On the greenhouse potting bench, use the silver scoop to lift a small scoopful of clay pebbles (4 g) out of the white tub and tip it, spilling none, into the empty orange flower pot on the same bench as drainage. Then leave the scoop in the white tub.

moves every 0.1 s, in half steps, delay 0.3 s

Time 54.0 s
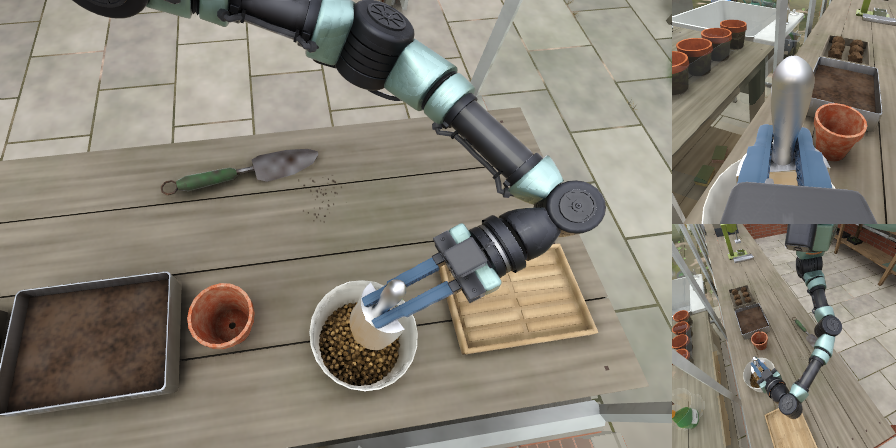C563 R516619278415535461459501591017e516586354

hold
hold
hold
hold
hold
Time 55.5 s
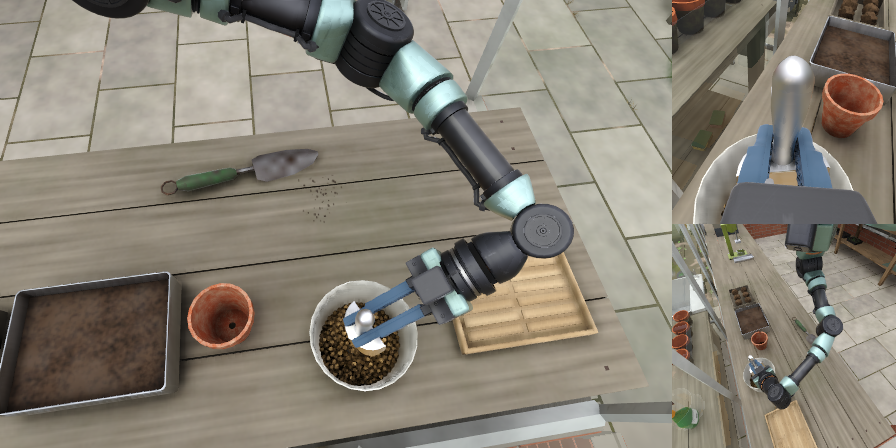C563 R510631274421551466459497591017e516586355

R511514507
R515506512
R517500513
R517494513501500497500
R513488508
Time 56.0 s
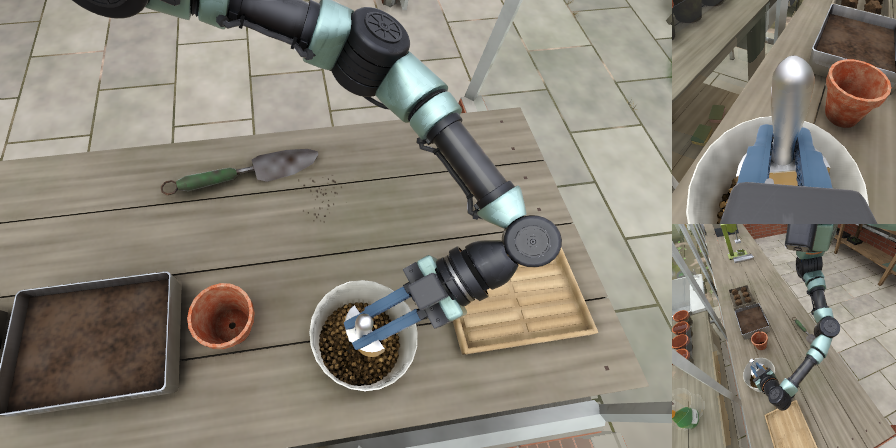C563 R512637275421552466459497591017e515589353

R506480504503500497500
R503472501
R500468500501500497500
R497460499
R497452499
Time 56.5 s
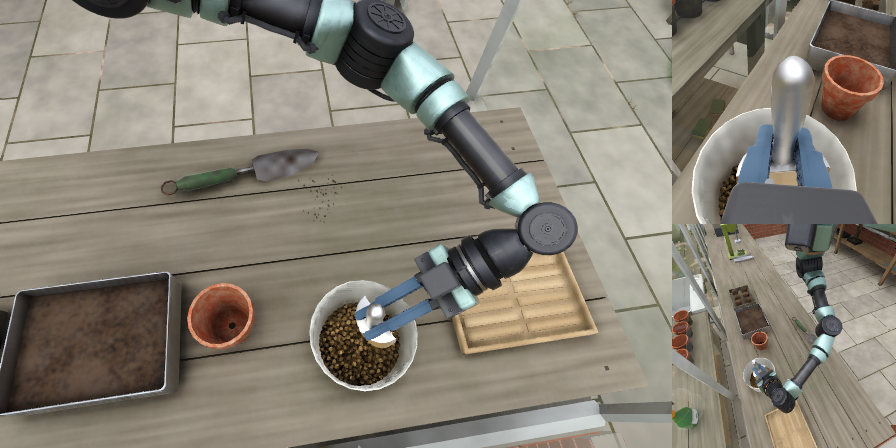C563 R515633277423554467459497591017e516586354

R497448499
R497450499
R497460499
R497472499
R497484499
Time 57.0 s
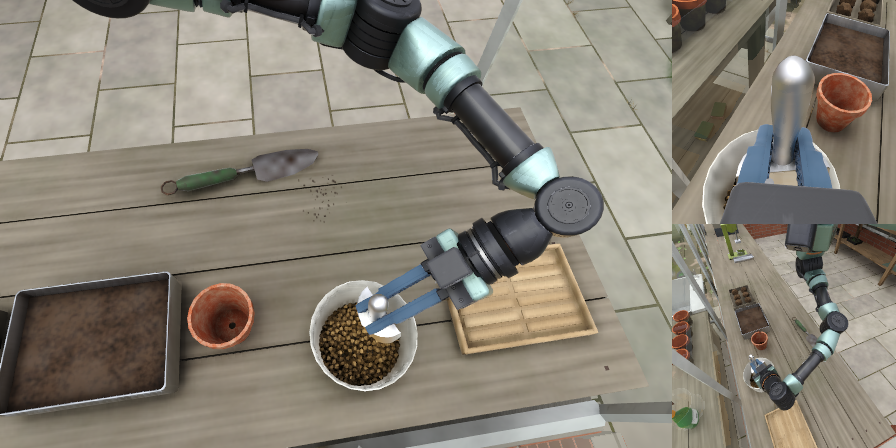C563 R514621277423555467459497591017e518581357

hold
hold
hold
hold
R502500499502500499500
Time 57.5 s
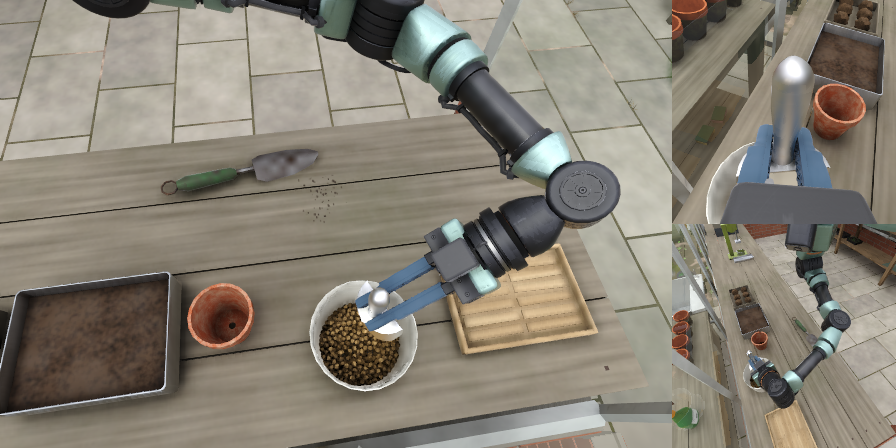C563 R514616276423555467459497591017e518578358

hold
R497506499500500500500
R495514497498500501500
R492526496
R492540494496500501500
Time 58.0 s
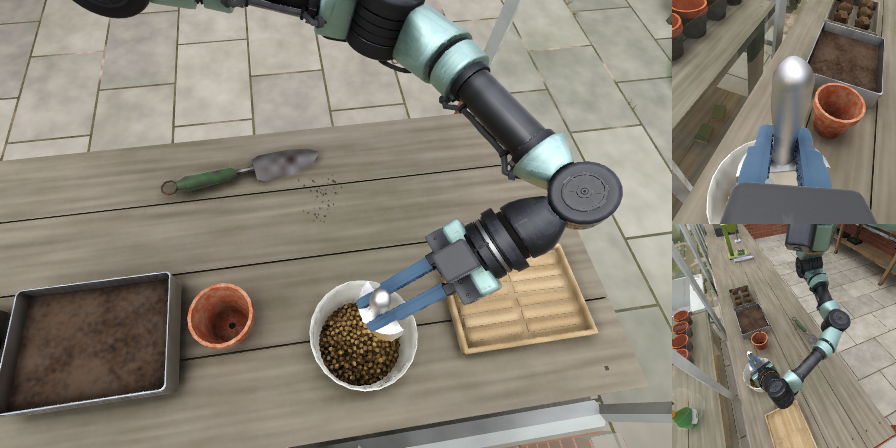C563 R514616276423555468459496591017e519578358

R489546493
R489548493496498501500
R492544494
R497538497
R499532498
